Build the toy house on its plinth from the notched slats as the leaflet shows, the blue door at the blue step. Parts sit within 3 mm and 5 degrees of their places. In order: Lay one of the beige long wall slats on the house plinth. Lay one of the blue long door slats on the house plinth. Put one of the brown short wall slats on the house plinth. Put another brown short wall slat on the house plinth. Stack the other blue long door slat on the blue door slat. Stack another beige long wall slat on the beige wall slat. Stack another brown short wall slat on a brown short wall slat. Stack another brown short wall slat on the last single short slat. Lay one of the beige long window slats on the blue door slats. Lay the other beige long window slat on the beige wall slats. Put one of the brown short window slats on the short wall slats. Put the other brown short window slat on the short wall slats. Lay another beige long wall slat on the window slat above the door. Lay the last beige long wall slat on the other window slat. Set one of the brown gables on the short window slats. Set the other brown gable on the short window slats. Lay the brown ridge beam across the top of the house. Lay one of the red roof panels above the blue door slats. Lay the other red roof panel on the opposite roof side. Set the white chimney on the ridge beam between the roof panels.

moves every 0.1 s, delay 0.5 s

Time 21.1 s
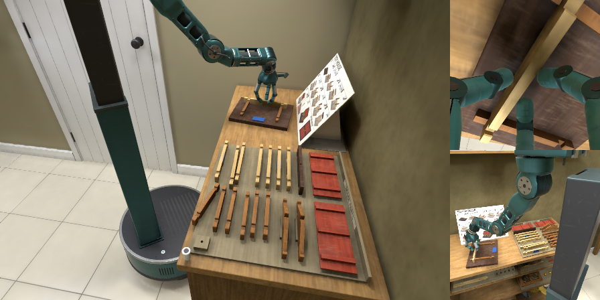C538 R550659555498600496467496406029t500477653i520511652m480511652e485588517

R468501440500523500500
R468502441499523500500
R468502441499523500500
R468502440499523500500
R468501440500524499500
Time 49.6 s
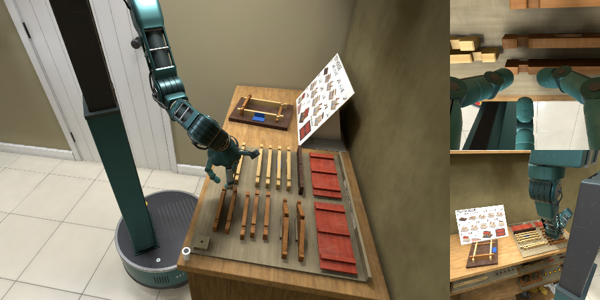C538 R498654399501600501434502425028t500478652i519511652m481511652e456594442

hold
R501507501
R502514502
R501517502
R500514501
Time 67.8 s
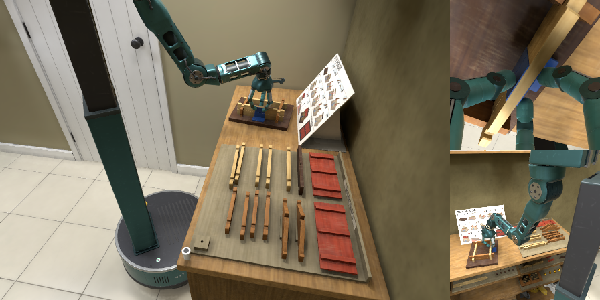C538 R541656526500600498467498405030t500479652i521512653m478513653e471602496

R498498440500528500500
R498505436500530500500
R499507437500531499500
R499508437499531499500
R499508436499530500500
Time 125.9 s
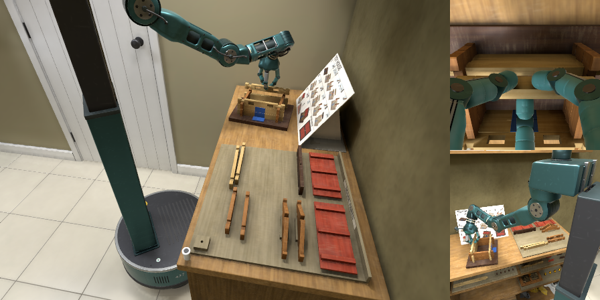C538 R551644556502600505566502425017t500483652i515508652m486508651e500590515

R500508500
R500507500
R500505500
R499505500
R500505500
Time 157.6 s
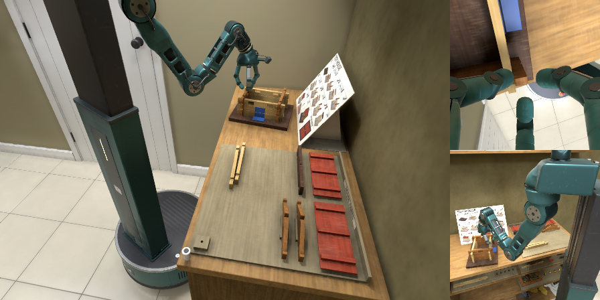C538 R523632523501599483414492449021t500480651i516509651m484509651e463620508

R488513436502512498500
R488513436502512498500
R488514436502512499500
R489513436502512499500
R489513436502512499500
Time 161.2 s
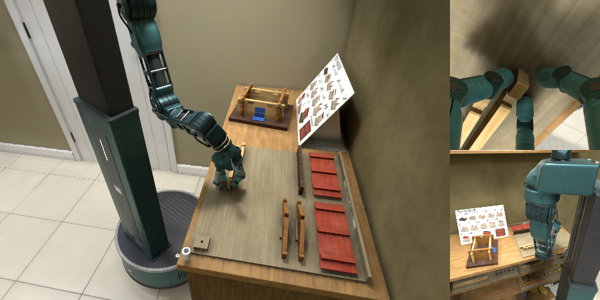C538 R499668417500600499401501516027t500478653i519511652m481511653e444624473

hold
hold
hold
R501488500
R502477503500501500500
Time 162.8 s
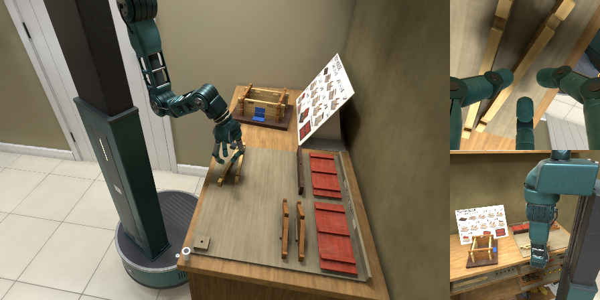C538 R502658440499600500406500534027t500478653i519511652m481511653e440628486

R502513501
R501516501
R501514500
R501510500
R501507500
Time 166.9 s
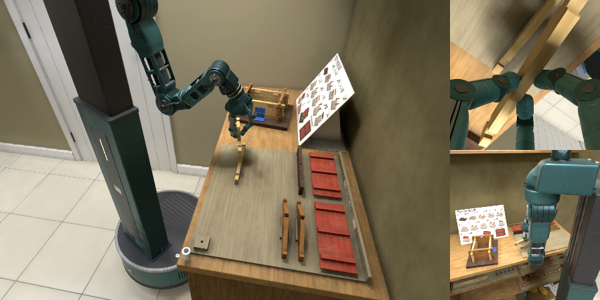C538 R514643467500600499400500490017t500485652i515509653m484509653e450626487

R527486559501467501500
R526492557501468501500
R523502552501472501500
R519510544501476500500
R513514531501483500500
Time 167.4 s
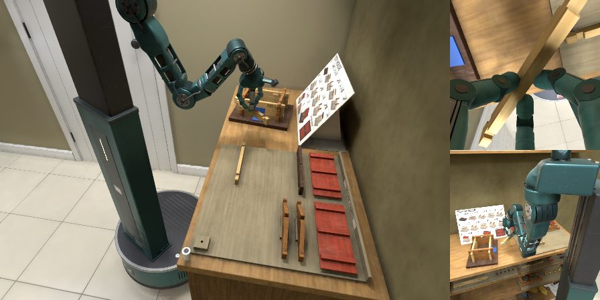C538 R527633497499600498422498438017t500485652i515509653m484509653e468619493

R509514518501490500500
R504509508
R501504502500498499500
R500500500
hold
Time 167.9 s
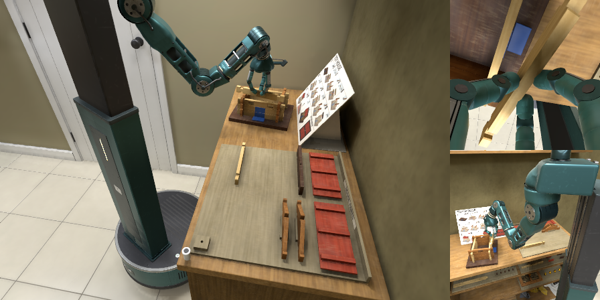C538 R539633523499600497461497408017t500485652i515509653m484509653e479612502

R500500500
R500504500501501500500
R500508500
R500509500
R500507500
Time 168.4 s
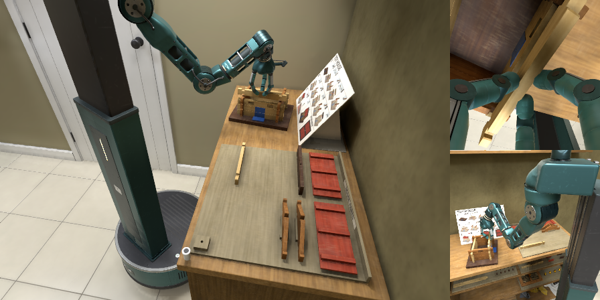C538 R540636526499600497468497405017t500485652i515509653m484509653e479612503

R500506501
R500506501
R500505500
R500505500
hold
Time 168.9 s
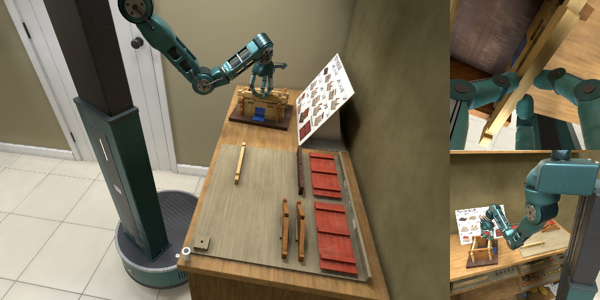C538 R540639526499600498467498406017t500485652i515509653m484509653e478613502

hold
hold
Rt500507497i500500499m500500499
Rt500502499i500500499m500500499
Rt500499500i501500500m499500500
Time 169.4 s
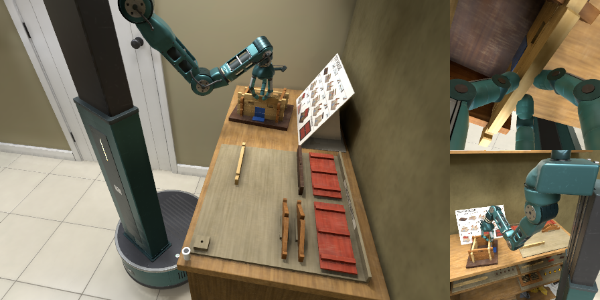C538 R540642527499600498467498406017t500485652i515509653m485509653e477614502

Rt500499500
Rt500499500i502501501m498501501
Rt500498499i502501500m498501500
Rt500495500i504502500m496503500
R500500500t500495500
Rt500497500i502501500m498501500
R500498500m501500500
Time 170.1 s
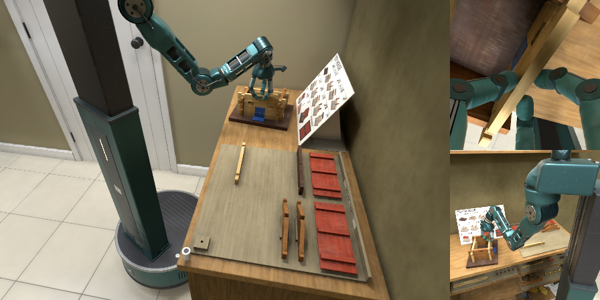C538 R540642527499600498467498406021t500483653i517510653m483510653e477614502

R500489499
R499479496500502500500i499500499
R494474482500509500500
R488477465500517499500
R482492450500524499500
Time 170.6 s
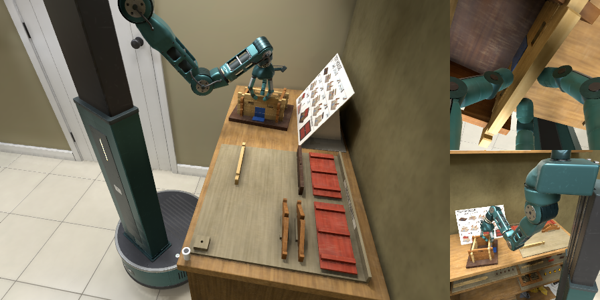C538 R540642527499600498467498406029t500478652i520512653m480512653e477614502

R479507443501528500500
R479516440500530501500
R480518440500531500500
R480519441499530500500
R479520441499530500500
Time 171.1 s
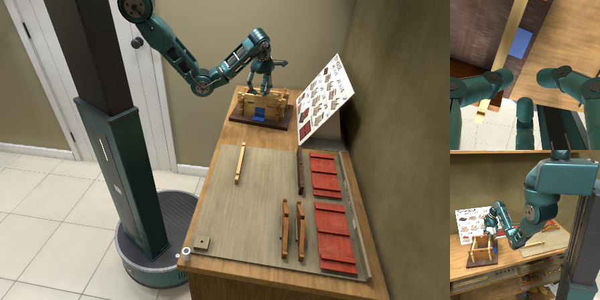C538 R536632514500600499448499415028t500478652i519511652m481511653e475615497

R479520441499530500500
R479519441499530500500
R480520441499530500500
R481522443499528500500
R483523450499525500500
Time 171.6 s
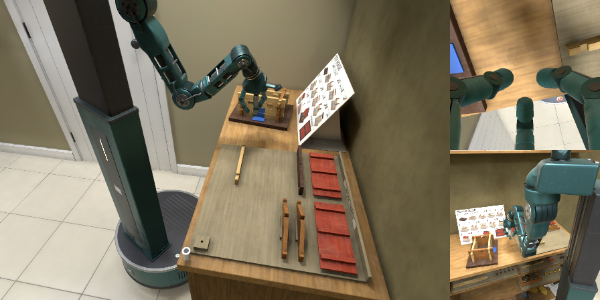C538 R526641483500600500411500454028t500478652i519511652m481511653e459623488

R486522459499521500500
R491519472499514500500
R494516483499508500500
R497510492499504500500
hold
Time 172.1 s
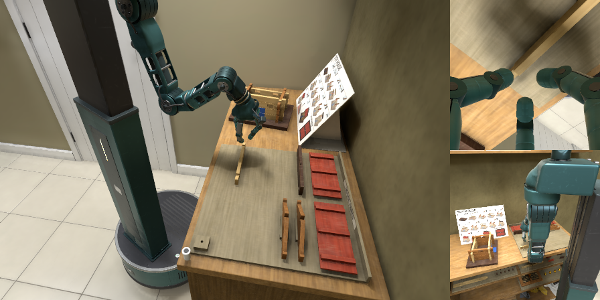C538 R516652454500600501400500503028t500478652i519511652m481511653e448626484

hold
hold
hold
R501506501
R502513501
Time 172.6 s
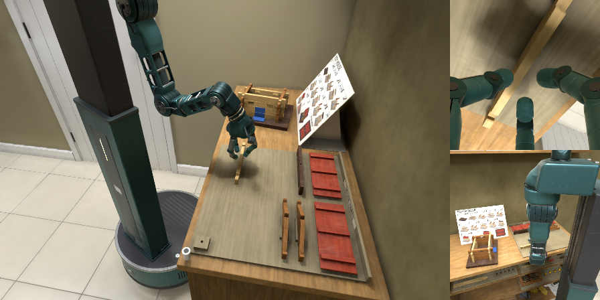C538 R513659446500600500402500518028t500478652i519511652m481511653e445626483

R502516501501500500500
R501514500
R500511500
R500508500
hold
hold
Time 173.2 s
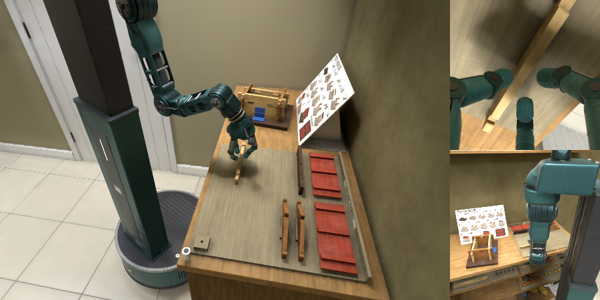C538 R513662446500600500402500518028t500478652i519511652m481511653e445627484

hold
Rt500506501i496498501m504498500
Rt500509498i496498500
Rt500510497
Rt500511496
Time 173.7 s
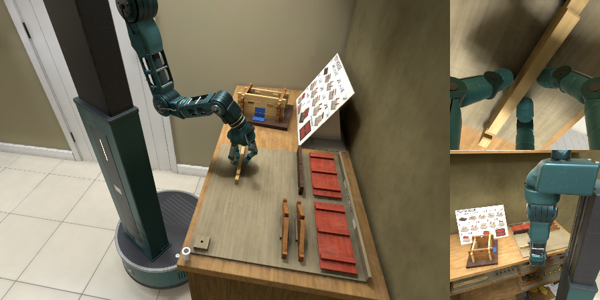C538 R514666446500600501402500518028t500478652i519511652m481511653e444627485

Rt500511496i497498500m503498499
Ri496498499m504497498
Ri494497498m506497497
Ri493496497m507496496
Rm508495496
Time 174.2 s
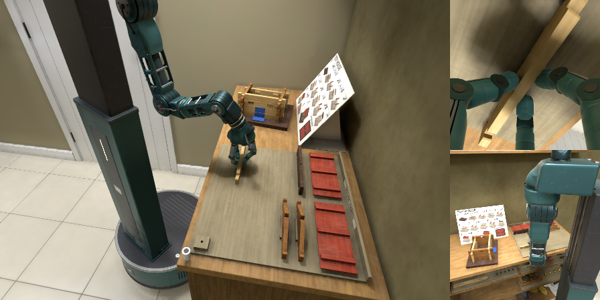C538 R514666446500600501402500518019t500485652i517510653m483510653e444627485

Ri493496497
hold
hold
R500496500
R500492500
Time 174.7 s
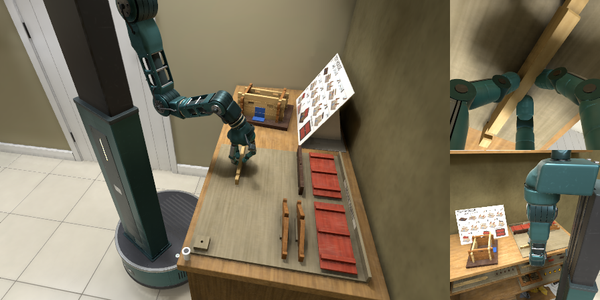C538 R514666446500600500402500518018t500485652i516509653m484509652e444627485

R500486500
R500482500
R500481500
R500483500
R500490500
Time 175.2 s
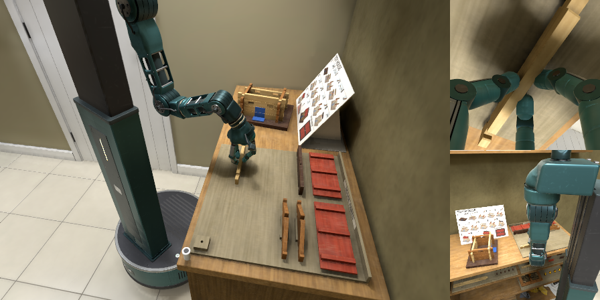C538 R514665446500600501402500518017t500485652i516509653m485509652e444627484

hold
R500500500
hold
R500498501
R502491507500497500500
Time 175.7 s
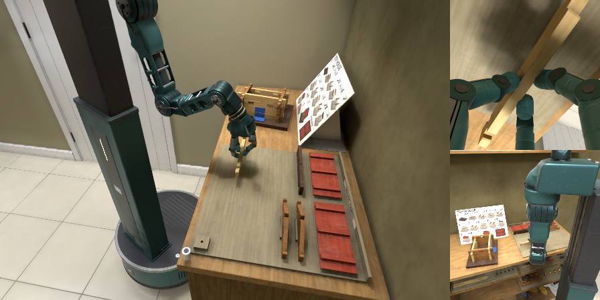C538 R514657446500600500402500518017t500485652i516509653m485509652e446626483

R505483515500494500500
R510477527499490500500
R514474538500486500500
R517472548500482500500
R518472554500479500500
R519472557500478500500
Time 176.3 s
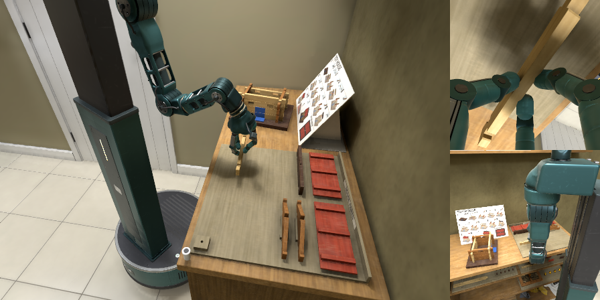C538 R514653449500600500401500514017t500485652i516509653m485509652e448626483

R520473558500478501500
R521474558501478501500
R520474558501478500500
R520474558501478500500
R520475559500478500500
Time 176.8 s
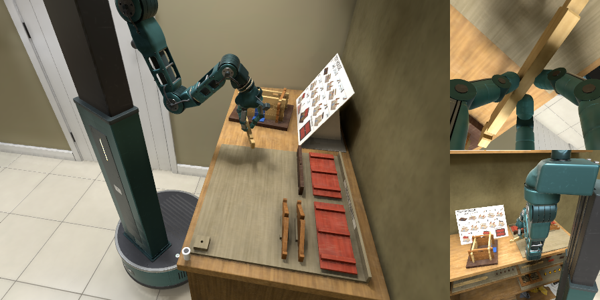C538 R523639473500600499402500483017t500485652i516509653m485509652e457624486

R521484560500478501500
R521493561501477500500
R521499562501477500500
R521502562501477500500
R521508562501477500500
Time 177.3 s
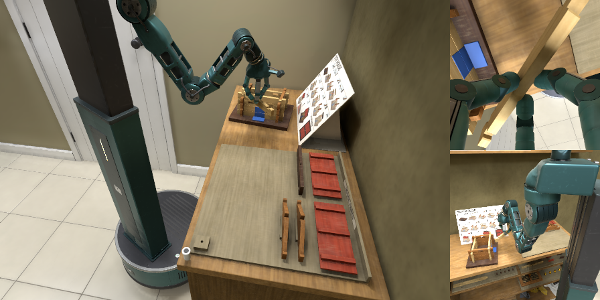C538 R533626503500600498416499446017t500485652i516509653m485509652e473616495

R520515559501478500500
R518520551500481500500
R515522541500484499500
R510520528501489499500
R506517517501493499500
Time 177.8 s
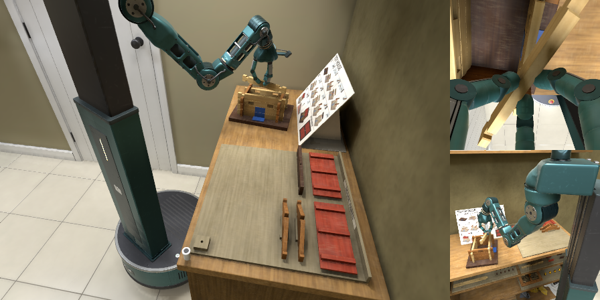C538 R543626535499600498444498417017t500485652i516509653m485509652e483608509

R504510507
hold
R500500499501500500500
hold
hold
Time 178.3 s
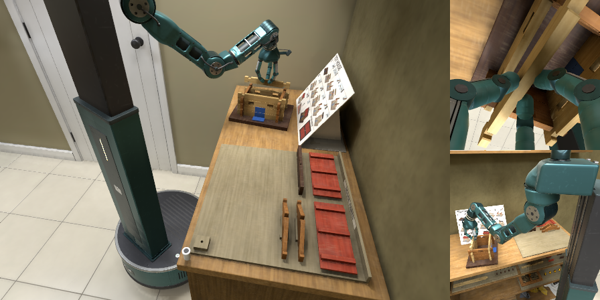C538 R550635554499600497467497406017t500485652i516509653m485509652e487602517

R501504500501500499500
R501507501
R500509501
R500507500
R500507500
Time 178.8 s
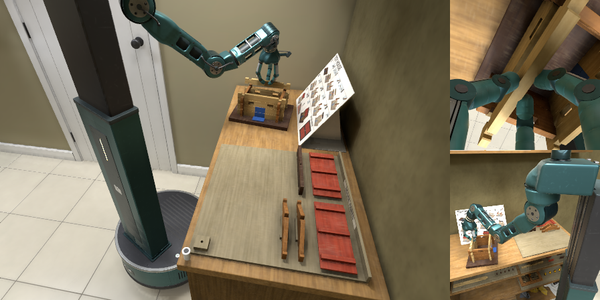C538 R550636555499600498468498405017t500485652i516509653m485509652e487602517

R500506500
R499505500
R499504500
R500503500
R500501500
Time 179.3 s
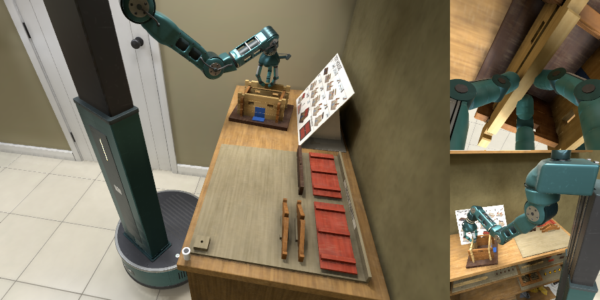C538 R550640555500600499468499405017t500485652i515509653m485509652e486603517

hold
hold
Rt500508497i500500499m500500501
Rt500503499i500500499m500500501
Rt500499500i501500500m500500499
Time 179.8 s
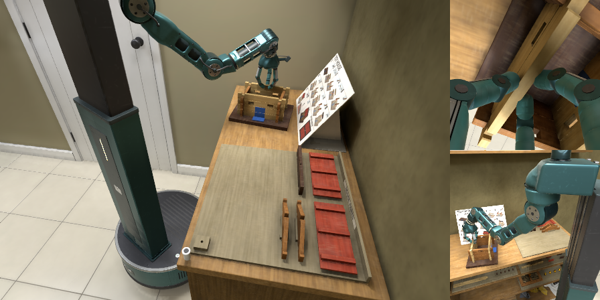C538 R550642555500600499468499405017t500485652i515509653m485509652e485603516

Rt500499500m499500499
Rt500498499i501501500m498501499
Rt500498499i502501500m498501500
Rt500496499i504502500m496502500
Rt500497500
Ri502501500m498501500
R500498500t500499500m501500500
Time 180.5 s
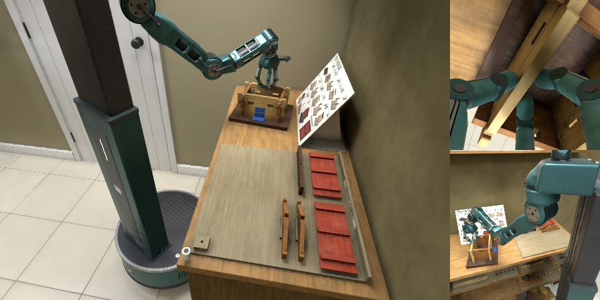C538 R550642555500600499468499405021t500483653i517510653m483510652e485604516

R500490500t500499500
R500481499i499500499m501500500
R500478499
R499481499i499500500
R500488500
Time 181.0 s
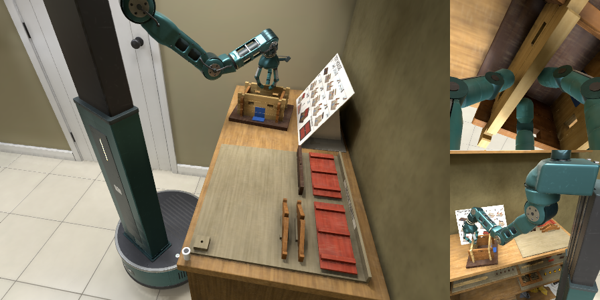C538 R550642555500600499468499405028t500479652i520512653m480511652e485604516

hold
hold
hold
B497500499
B489500496
